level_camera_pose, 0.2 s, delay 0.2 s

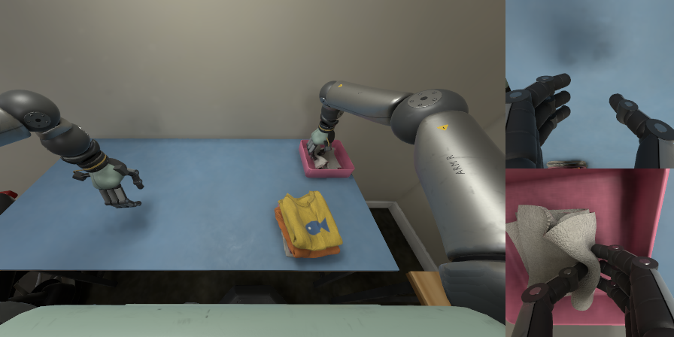R 301 551 570, 5 100 4, -100 5 1, 9, tips 0 -11 143, 23 11 145, 0 16 147, -23 10 146. L -391 477 304, 14 99 1, 0 -1 100, 48, tips 0 34 145, 23 -32 147, 0 -32 147, -23 -32 147. Base. Head 0 49. Camera 601, 0 75 66, 100 0 0
R575638393505600504400505501009t500500500i500500500m500500500r500500500 L402619326514599501500499600048t500500500i500500500m500500500r500500500 B500500500 E500500

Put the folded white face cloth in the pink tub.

R575637393502600504400502501023t500487502i500510501m500505499r500511501 E501500
